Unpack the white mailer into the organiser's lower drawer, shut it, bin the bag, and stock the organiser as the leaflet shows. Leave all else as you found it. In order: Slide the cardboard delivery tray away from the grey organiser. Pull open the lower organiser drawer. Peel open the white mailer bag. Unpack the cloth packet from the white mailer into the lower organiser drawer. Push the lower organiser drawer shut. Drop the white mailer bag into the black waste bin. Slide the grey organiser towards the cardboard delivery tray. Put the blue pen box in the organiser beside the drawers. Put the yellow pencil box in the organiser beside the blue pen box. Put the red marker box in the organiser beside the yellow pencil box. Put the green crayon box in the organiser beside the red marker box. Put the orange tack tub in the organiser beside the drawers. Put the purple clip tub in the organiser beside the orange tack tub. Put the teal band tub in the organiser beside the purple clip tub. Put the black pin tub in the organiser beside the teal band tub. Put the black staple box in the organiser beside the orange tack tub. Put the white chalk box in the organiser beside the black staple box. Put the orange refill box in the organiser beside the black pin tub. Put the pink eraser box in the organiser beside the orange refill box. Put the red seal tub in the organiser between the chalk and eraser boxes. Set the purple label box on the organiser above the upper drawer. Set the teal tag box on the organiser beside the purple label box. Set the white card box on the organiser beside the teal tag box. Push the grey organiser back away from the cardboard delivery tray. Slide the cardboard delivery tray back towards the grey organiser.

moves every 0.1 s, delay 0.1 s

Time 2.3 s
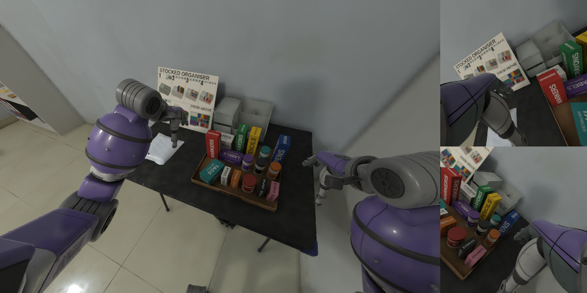C548 R563591301500600500515500599096t515488623i521606624m504606625r487607622e574599232 L461590349500600500485500401096t515512623i521394624m504394625r487393622e423587276 E509548

hold
Lm500502500
Li498500500m500519499r500511501
Li496500500m500544485r500542494
Li495500500m502556462r502564467
Lm502542456r503552448
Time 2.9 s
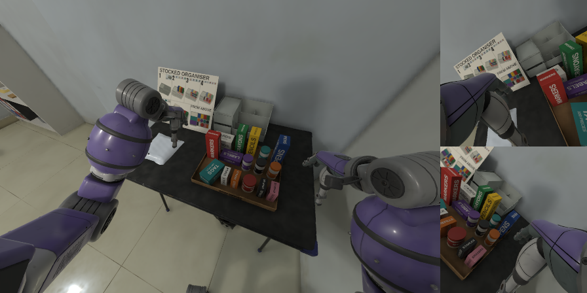C548 R563591301500600500515500599096t515488623i521606624m504606625r487607622e574599232 L461590349500600500485500401087t515512623i518395624m504426618r487421620e423587276 E509548

Li498500500m502519468r503525455
Lr501504475
Lm500501493
Li500501500m500500495r500499496
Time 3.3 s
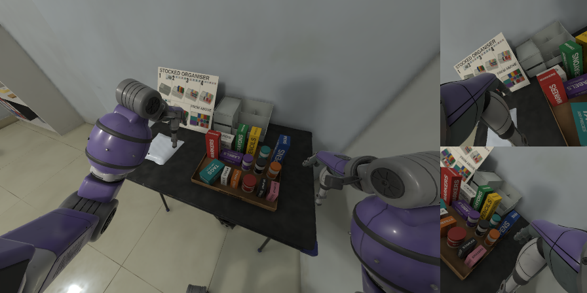C548 R563591301500600500515500599096t515488623i521606624m504606625r487607622e574599232 L461590349500600500485500401072t515512623i516395624m506457578r490460568e423587276 E509548

L503502497t500494501i499506501
L508506492500501500500t500489501i499511501
L512509488500502500500t500488501i500514501
L512510488501502500500t500487500i500514500
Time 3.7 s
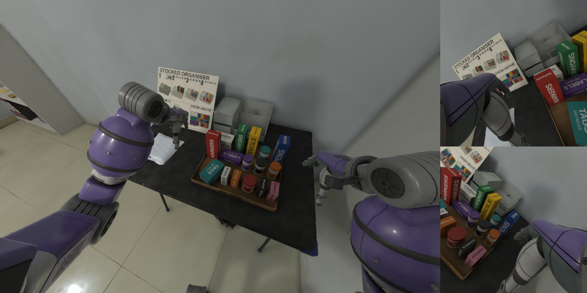C548 R563591301500600500515500599096t515488623i521606624m504606625r487607622e574599232 L464592347500600500484500401059t515504624i515404625m506456574r490459566e423588275 E509548

L513511487501502500500t500487500i500513500
L515513484500503500500t500487500i500506500
L517513483500503500500t500494500i500506500
L518513483501503499500t500495500
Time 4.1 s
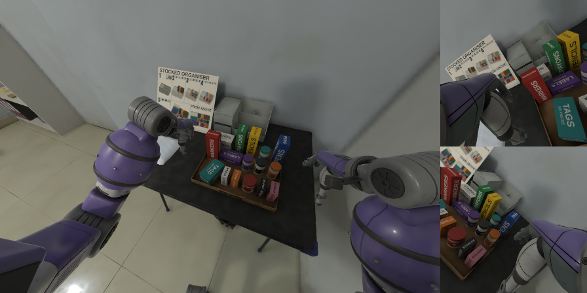C548 R563591301500600500515500599096t515488623i521606624m504606625r487607622e574599232 L470597340500600501481501402038t515489624i515417625m506456574r490459566e424591271 E509548

L518514482501503499500i500505500
L517514482500503500500t500487499i501514499m500500497r500500497
L517514482500503500500t500499500i500502500m501500500r500501500
L517513483501503500500i500497500m500500501
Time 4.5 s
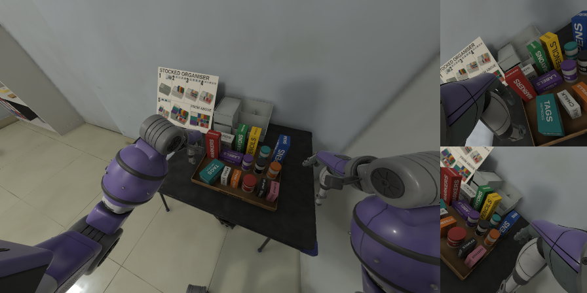C548 R563591301500600500515500599096t515488623i521606624m504606625r487607622e574599232 L478603332501600502476502403023t515480624i516428625m506456572r490460565e427596263 E509548

L517514483501503500500r500500501
L517514483500503500500
L517513483500503499500
L518514482501503499500
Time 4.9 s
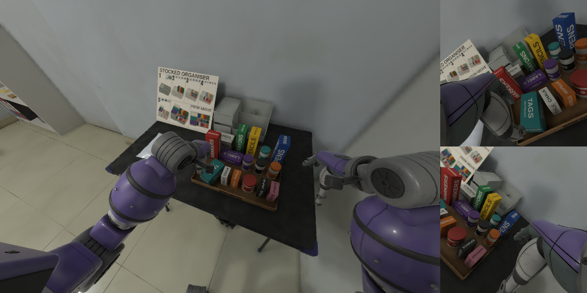C548 R563591301500600500515500599096t515488623i521606624m504606625r487607622e574599232 L485608326501600503472503404032t515486624i515421625m506456574r490460566e428598259 E509548

L522518478501503500500
L528525472501504500500
L527529473501504500500
L520531479501504500500
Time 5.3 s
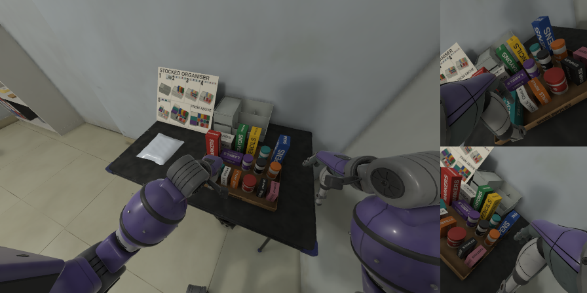C548 R563591301500600500515500599096t515488623i521606624m504606625r487607622e574599232 L497619314501600505467505406032t515486624i515421625m506456574r490460566e432602248 E509548

L512528487
L506528493500501499500
L503526497
L501524499
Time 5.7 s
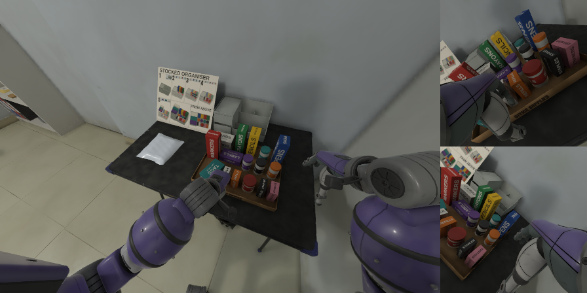C548 R563591301500600500515500599096t515488623i521606624m504606625r487607622e574599232 L500630310502600505464505407032t515486624i515421625m506456574r490460566e432603243 E509548

L500516499
L500508500
hold
hold
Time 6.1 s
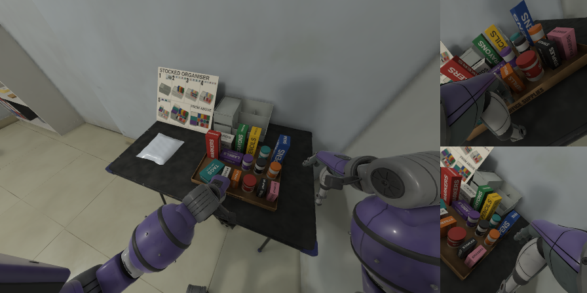C548 R563591301500600500515500599096t515488623i521606624m504606625r487607622e574599232 L500636310502600505464505407032t515486624i515421625m506456574r490460566e431603241 E509548

L500499500
hold
L499500498
L497500493
L495500488
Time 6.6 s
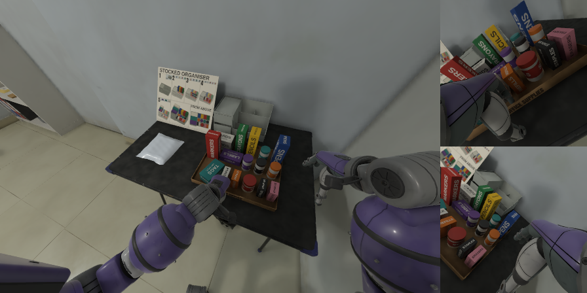C548 R563591301500600500515500599096t515488623i521606624m504606625r487607622e574599232 L500636310502600505464505407032t515486624i515421625m506456574r490460566e431603240 E509548

L494500485e489498491
L493500483
L493500482i500510500
L493500482i500512500
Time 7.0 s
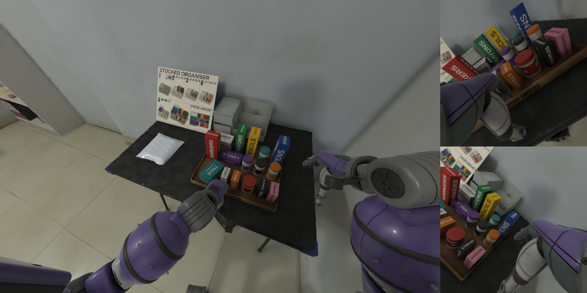C548 R563591301500600500515500599096t515488623i521606624m504606625r487607622e574599232 L498635304502600505464506407037t515486624i515412625m506456574r490460566e427603236 E509548

L493501483i500513500
L494501485i501514500
Li501514499
Li501514499
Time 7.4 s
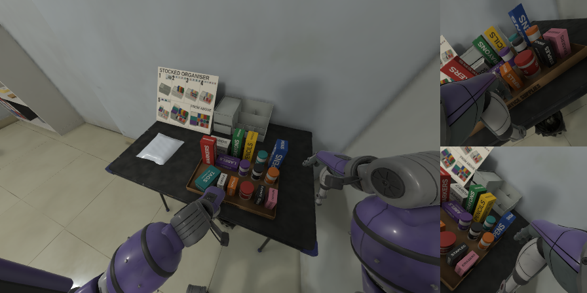C548 R563591301500600500515500599096t515488623i521606624m504606625r487607622e574599232 L495635298502600505464506407035t515486624i515416626m506456574r490460566e424602230 E509548

L499500497i501513499
hold
Li501513499
hold
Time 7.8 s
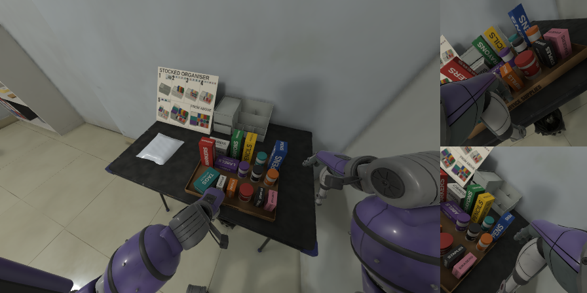C548 R563591301500600500515500599096t515488623i521606624m504606625r487607622e574599232 L495635297502600505464506407032t515486624i515421626m506456574r490460566e423602230 E509548

Li500511499
L500493500
L501480501
L500466503
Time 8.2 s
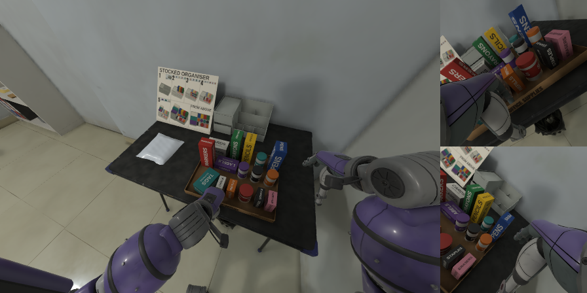C548 R563591301500600500515500599096t515488623i521606624m504606625r487607622e574599232 L495631298502600505464505407029t515486624i515427625m506456574r490460566e424602232 E509548

L498458506i500501500
L493458515i500493501
L487463525i500491501e501497534
L483468531500501500500
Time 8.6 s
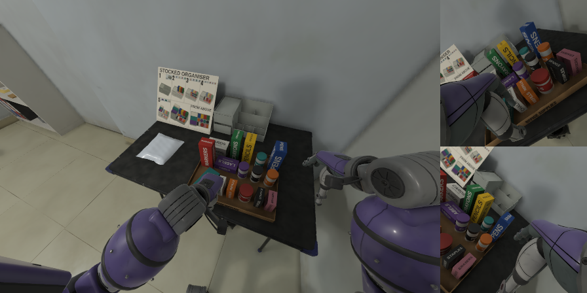C548 R563591301500600500515500599096t515488623i521606624m504606625r487607622e574599232 L493616302502600505464506407030t515486624i515426625m506456574r490460566e427603238 E509548

L481470534501503500500
L482472534502504499500
L481472534503504499500i500499500
L481472533503505499500
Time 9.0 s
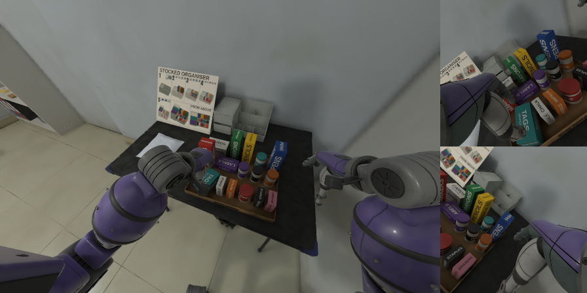C548 R563591301500600500515500599096t515488623i521606624m504606625r487607622e574599232 L484602318503600508460508409032t515486624i515421626m506456574r490460566e423598256 E509548

L481471533504506498500
L485476528503505498500
L489482521503503499500
L493489512502502499500
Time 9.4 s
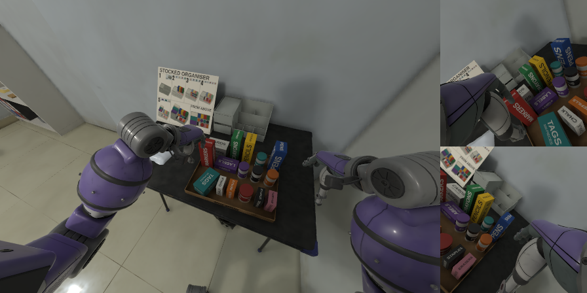C548 R563591301500600500515500599096t515488623i521606624m504606625r487607622e574599232 L478591331506599512453513413032t515486624i515421626m506456574r490460566e419592265 E509548

hold
L500500501500500500500
hold
L500500500
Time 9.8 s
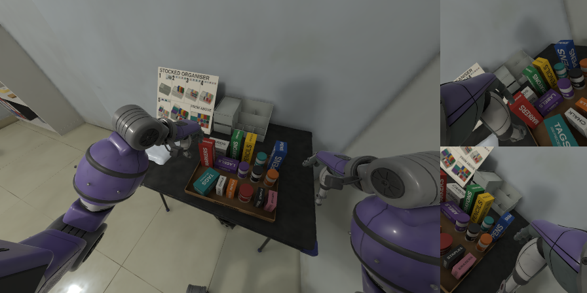C548 R563591301500600500515500599096t515488623i521606624m504606625r487607622e574599232 L477590332507599512453514413032t515486624i515421626m506456574r490460566e418591265 E509548

hold
hold
B501502499
B502505498
B503508498
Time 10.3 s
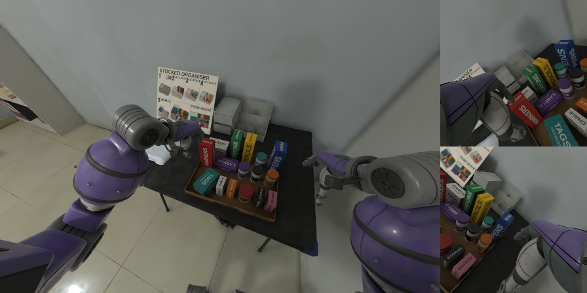C548 R563591301500600500515500599096t515488623i521606624m504606625r487607622e574599232 L477590332507599512453514413032t515486624i515421626m506456574r490460566e418591265 E509548

B504511497
B505514495
B506517494
B507520493
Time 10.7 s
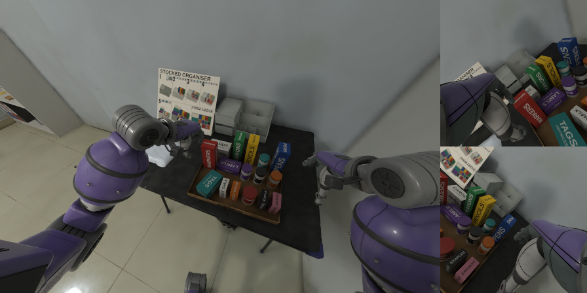C548 R563591301500600500515500599096t515488623i521606624m504606625r487607622e574599232 L477590332507599512453514413032t515486624i515421626m506456574r490460566e418591265 E509548

B508523492
B509525492
B510527491
B511530490
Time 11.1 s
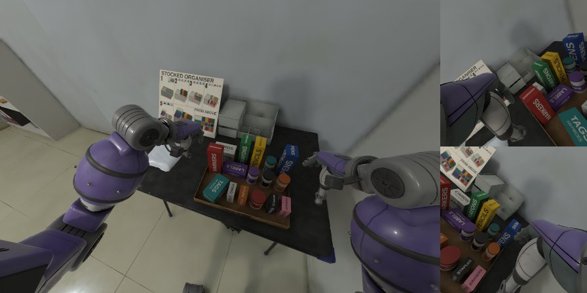C548 R563591301500600500515500599096t515488623i521606624m504606625r487607622e574599232 L477590332507599512453514413032t515486624i515421626m506456574r490460566e418591266 E509548

B512532489
B513534489
B513535488
B514536488
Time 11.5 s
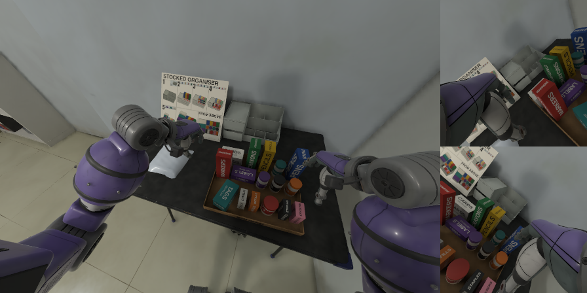C548 R563591301500600500515500599096t515488623i521606624m504606625r487607622e574599232 L477590332507599512453514413032t515486624i515421626m506456574r490460566e418591265 E509548

B514538487
B514539487
B514539487
B515539487
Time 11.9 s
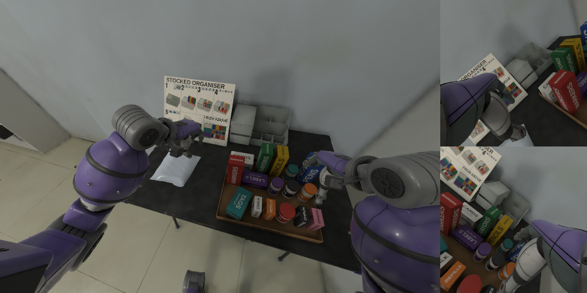C548 R563591301500600500515500599096t515488623i521606624m504606625r487607622e574599232 L477590332507599512453514413032t515486624i515421626m506456574r490460566e419591265 E509548

B515538487
B515539486
B514539487
B514538488
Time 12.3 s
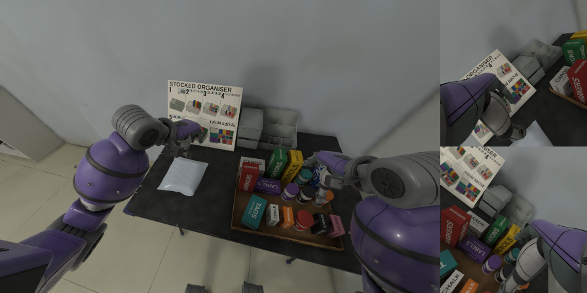C548 R563591301500600500515500599096t515488623i521606624m504606625r487607622e574599232 L477590332507599512453514413032t515486624i515421626m506456574r490460566e419591265 E509548

B514537488
B514536488
B513534488
B512533489
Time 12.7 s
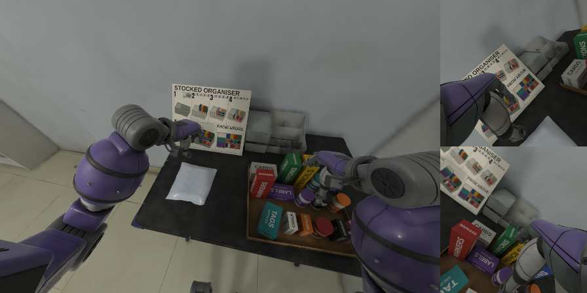C548 R563591301500600500515500599096t515488623i521606624m504606625r487607622e576599232 L477590332507599512453514413032t515486624i515421626m506456574r490460566e420591264 E509548

B511531489
B511529490
B510527491
B509524492
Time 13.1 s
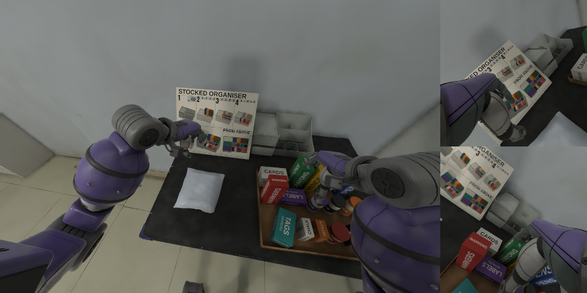C548 R563591301500600500515500599096t515488623i521606624m504606625r487607622e574599232 L477590332507599512453514413032t515486624i515421626m506456574r490460566e418591265 E509548

B508521493
B507519493
B505516495
B505513496
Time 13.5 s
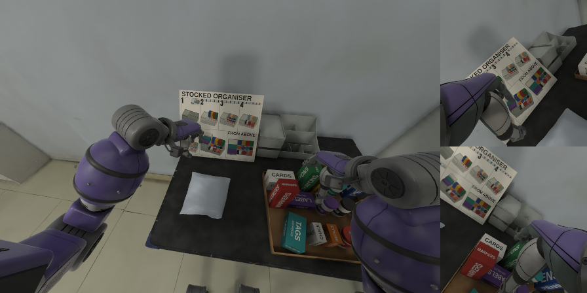C548 R563591301500600500515500599096t515488623i521606624m504606625r487607622e575599232 L477590332507599512453514413032t515486624i515421626m506456574r490460566e419591265 E509548

B504510497
B502507497
B501504499
hold
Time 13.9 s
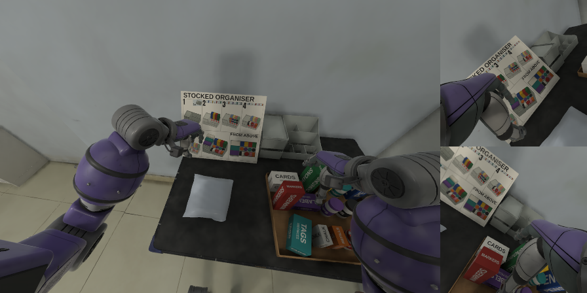C548 R563591301500600500515500599096t515488623i521606624m504606625r487607622e574599232 L477590332507599512453514413032t515486624i515421626m506456574r490460566e418591265 E509548

hold
hold
E492501
E470503
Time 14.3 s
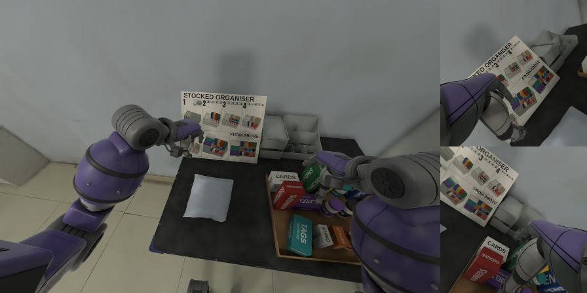C548 R563591301500600500515500599096t515488623i521606624m504606625r487607622e574599232 L477590332507599512453514413032t515486624i515421626m506456574r490460566e418591265 E509548

E443506
E426508
E432507
hold
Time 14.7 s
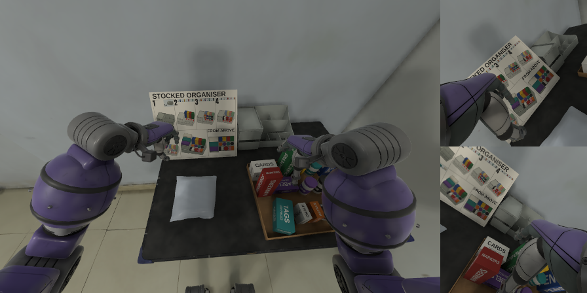C550 R542590316500600500489500599096t515488623i521606624m504606625r487607622e571599252 L451590323503599513477514404032t515486624i515421626m506456574r490460566e412591243 E494550

hold
hold
hold
hold
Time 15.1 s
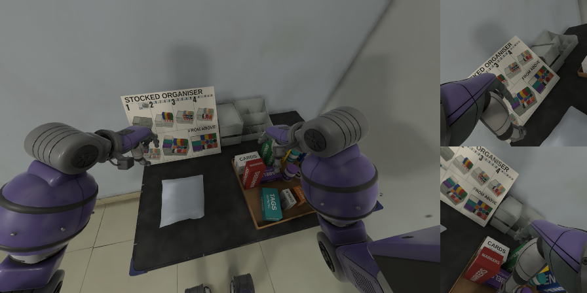C550 R536590319500600500482500598096t515488623i521606624m504606625r487607622e569599258 L445590319502599514484514402032t515486624i515421626m506456574r490460566e411591237 E489550

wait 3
Ri499500500m500490500r500497501
Ri497500500m500466493r500476499
Ri495500500m501445471r501442481
Ri495500500m502450457r502440455
Rm502472461r503461449
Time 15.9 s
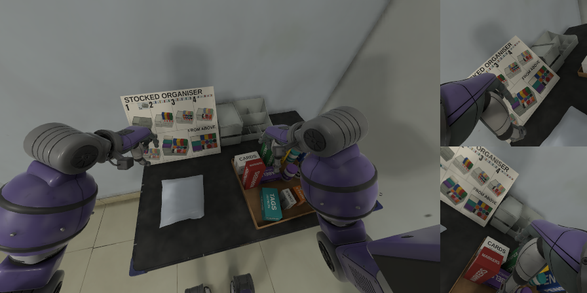C550 R536590319500600500482500598079t515488623i517605624m505560609r487564614e569599258 L445590319502599514484514402032t515486624i515421626m506456574r490460566e411591237 E489550

Rm501491479
Rm501498492
Rm500500494r500500494
hold
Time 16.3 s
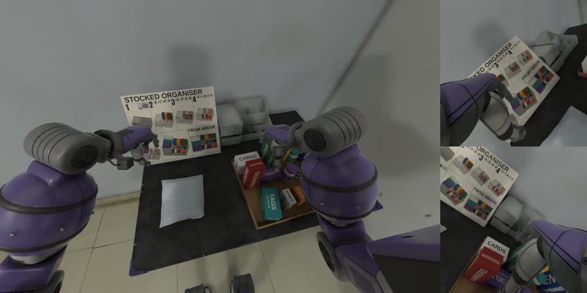C550 R536590319500600500482500598071t515488623i515605624m506543577r490540569e569599258 L445590319502599514484514402032t515486624i515421626m506456574r490460566e411591237 E489550

hold
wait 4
R499500501500499500500
R495499504501497500500
R487497510502493501500e500496510
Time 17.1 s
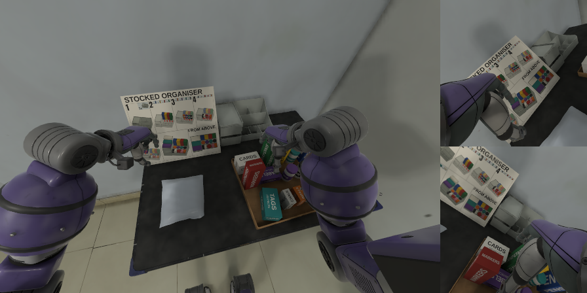C550 R536590319500600500481500598072t515488623i515605624m506544574r490540566e569599258 L445590319502599514484514402032t515486624i515421626m506456574r490460566e411591237 E489550

R478495516502488501500e501493518
R470494521503484501500e501490524
R464492524504481501500e502487528
R458490526504477502500e502482533
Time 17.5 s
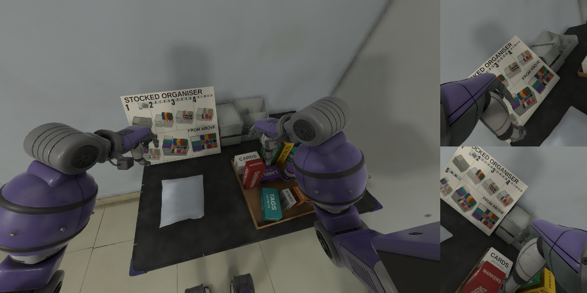C550 R525588327499600503462496592072t515488623i515605624m506544574r490540566e569594268 L445590319502599514484514402032t515486624i515421626m506456574r490460566e411591237 E489550

R456489527504476502500e503478536
R455488527504476503500e504474537
R456487527503477503500e504468538
R461487527503479503500e505464536
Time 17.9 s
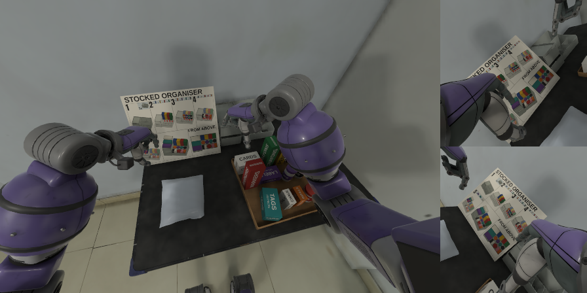C550 R508584337495600507436492576072t515488623i515605624m506544574r490540566e570586281 L445590319502599514484514402032t515486624i515421626m506456574r490460566e411591237 E489550

R469487529502482503500e507460533
R476486532502486504500e508457531
R485483536502491505500e509455527
R495480540502495506500e510455522
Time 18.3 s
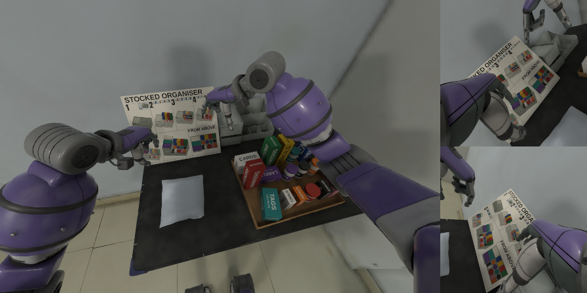C550 R494578350490599508418487556072t515488623i515605624m506544574r490540566e572569296 L445590319502599514484514402032t515486624i515421626m506456574r490460566e411591237 E489550

R505476543503499507500e511455517
R512474545503503507500e511458512
R518471545504506507500e510461508
R523469543505508507500e509465505
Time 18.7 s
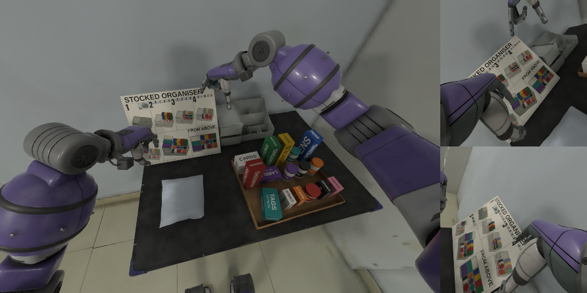C550 R495567370480597511419477554072t515488623i515605624m506544574r490540566e576545305 L445589319502599514484514402032t515486624i515421626m506456574r490460566e411591237 E489550

R525470538506508506500e509470502
R525474532506508506500e509476500
R522478526505507505500e507481499
R517482519504506503500e504486500
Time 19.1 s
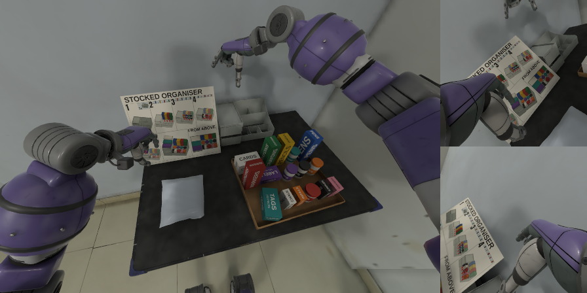C550 R505554387473594522428466561072t515488623i515605624m506544574r490540566e580535305 L445590319502599514484514402032t515486624i515421626m506456574r490460566e411591237 E489550

R509490510e502494499
R503496504501501501500e501498500
R500499501
hold
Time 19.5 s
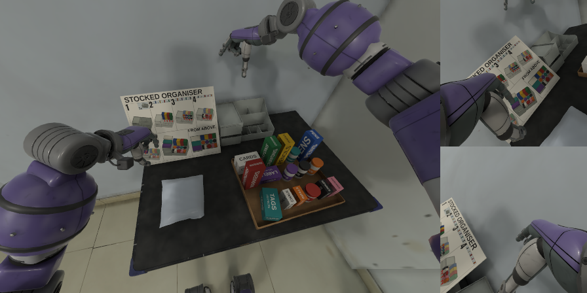C550 R509550391472593525432462563072t515488623i515605624m506544574r490540566e580533305 L445589319502599514484514402032t515486624i515421626m506456574r490460566e411591237 E489550

hold
hold
Lt509495501i500492500m500500503r500500501
Lt537476496i502474496m499494524r499501513
Lt552453481i506454486m497457550r497483543
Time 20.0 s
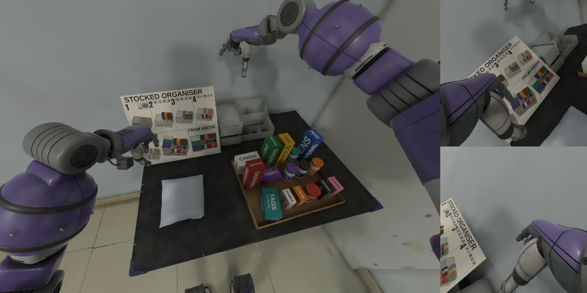C550 R509550391472593525432462563072t515488623i515605624m506544574r490540566e580533305 L445589319502599514484514402032t520484625i515416626m506457576r490460566e411591237 E489550

Lt544436463i509449475m498404533r494435551
Lt508432454i509463477m499398502r493403523
Lt487451464i506482486m501431478r495412489
Lt489478484i503494494m501484490r499460484
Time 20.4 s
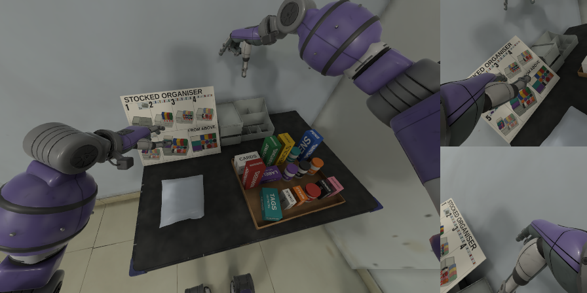C550 R509550391472593525432462563072t515488623i515605624m506544574r490540566e580533305 L445589319502599514484514402033t565405580i526360601m504353609r483371611e411591237 E489550

Lt493494497i501501501m501504503r500490492
Lt496506509i502509509m500537519r501518512
Lt489513515i502522517m501587505r504565515
Lt481519516i502526518m501600462r506597482
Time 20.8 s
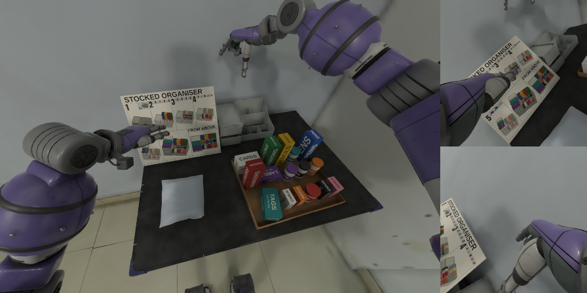C550 R509550391472593525432462563072t515488623i515605624m506544574r490540566e580533305 L445589319502599514484514402018t557401581i527364605m504373621r483371611e411591237 E489550

Lt477517510m501570442r506580449
Lt485510504i500512506m500523453r503537441
Lt492505501
Lt499503501m500500493r500499489
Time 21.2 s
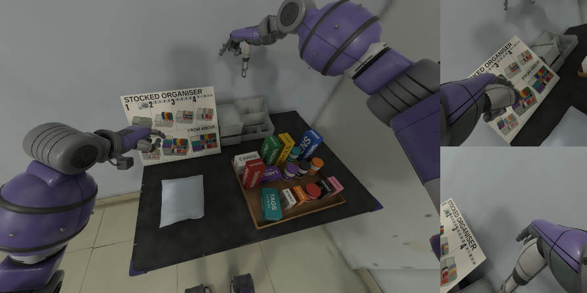C550 R508550391472593525432462563072t515488623i515605624m506544574r490540566e580533305 L445589319502599514484514402000t534420594i529388621m505461569r490463565e411591237 E489550

Lm500499495r500499497
hold
Lt500501500r500500499
R500503500t500503501i500492502 L502501501t499500500
